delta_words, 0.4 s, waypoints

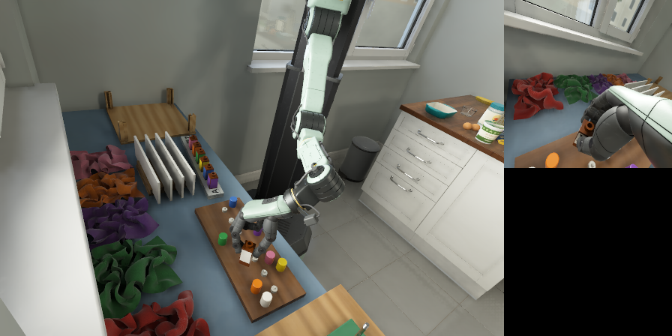R 92 594 466, -12 95 -28, -95 -3 30, 25, tips 20 32 148, 31 77 150, 9 75 150, -13 49 73. Base. Camera 709, 10 58 81, 99 -17 0

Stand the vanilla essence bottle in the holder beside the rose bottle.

R left 22 up 45 away 51 ccw 3 close 15t502518495i499493498m499490496r500502496 B500500500
